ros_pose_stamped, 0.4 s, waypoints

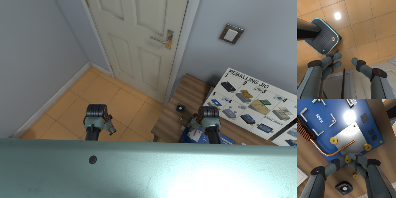R 333 -263 48, 0 -1 -100, -49 87 -1, 5, tips 0 -12 145, 12 11 146, -12 10 146. L 307 231 82, -3 3 -100, 77 64 -1, 24, tips 0 21 145, 12 -20 147, -12 -20 146. Base. Camera 113 1 872, 44 1 -90, 3 -100 0
right_pose: {position: {x: 0.3334, y: -0.2625, z: 0.0478}, orientation: {x: -0.252, y: 0.968, z: -0.004, w: 0.002}}
right_gripper: {position: 0.0050}
right_thumb: {thumb_x: 0.0000, thumb_y: -0.0118, thumb_z: 0.1446}
right_index: {index_x: 0.0115, index_y: 0.0107, index_z: 0.1459}
right_middle: {middle_x: -0.0115, middle_y: 0.0099, middle_z: 0.1465}
left_pose: {position: {x: 0.3066, y: 0.2311, z: 0.0818}, orientation: {x: -0.422, y: -0.906, z: -0.005, w: 0.021}}
left_gripper: {position: 0.0238}
left_thumb: {thumb_x: 0.0000, thumb_y: 0.0209, thumb_z: 0.1452}
left_index: {index_x: 0.0115, index_y: -0.0198, index_z: 0.1466}
left_middle: {middle_x: -0.0115, middle_y: -0.0203, middle_z: 0.1465}
base: {forward: 0.0000, left: 0.0000, turn_left: 0.000}

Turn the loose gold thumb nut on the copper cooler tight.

right_pose: {position: {x: 0.3316, y: -0.2624, z: 0.0478}, orientation: {x: 0.210, y: 0.978, z: -0.004, w: -0.002}}
right_gripper: {position: 0.0000}
right_thumb: {thumb_x: 0.0000, thumb_y: -0.0040, thumb_z: 0.1418}
right_index: {index_x: 0.0115, index_y: 0.0055, index_z: 0.1440}
right_middle: {middle_x: -0.0115, middle_y: 0.0030, middle_z: 0.1436}
left_pose: {position: {x: 0.3064, y: 0.2312, z: 0.0818}, orientation: {x: -0.422, y: -0.906, z: -0.005, w: 0.020}}
left_gripper: {position: 0.0240}
left_thumb: {thumb_x: 0.0000, thumb_y: 0.0210, thumb_z: 0.1452}
left_index: {index_x: 0.0115, index_y: -0.0200, index_z: 0.1468}
left_middle: {middle_x: -0.0115, middle_y: -0.0199, middle_z: 0.1466}
